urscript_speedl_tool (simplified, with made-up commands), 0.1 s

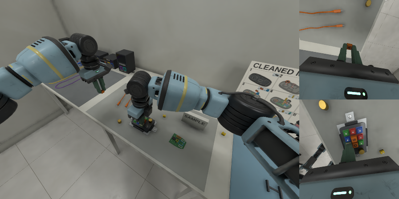R -37 413 293, -2 100 -1, 53 2 85, 0. L -243 328 426, 0 100 0, -54 -1 -84, 16. Base. Head 0 43. Camera 458, 0 68 73, 100 0 0

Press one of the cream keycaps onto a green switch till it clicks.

right: speedl(in_tool([0.000, 0.000, 0.000, 0.00, 0.00, 0.00]), a=5)
right: rq_move(255)
left: speedl(in_tool([0.000, 0.000, 0.000, 0.00, 0.00, 0.00]), a=5)
left: rq_move(225)
set_base([0.000, 0.000, 0.00])
set_head([0.00, 0.00])
